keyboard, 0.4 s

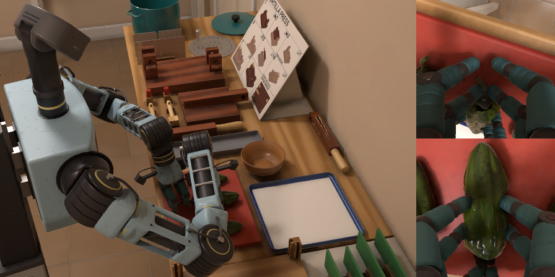R -20 1158 1219, 14 98 16, 22 12 -97, 29, tips 18 -23 131, 19 23 131, -19 25 131, -19 -27 131. L -112 1151 1196, 22 96 -20, -39 27 88, 12, tips 19 14 131, 19 -14 131, -19 -9 131, -19 8 131. Base. Camera 1201, -2 61 79, 100 3 0

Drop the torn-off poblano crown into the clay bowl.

R> d24 r27 w5 i3 e1 l1 x9 thumb 0 -3 1 index 0 4 1 middle 0 4 2 ring 0 -4 1 L> a7 r25 w9 l1
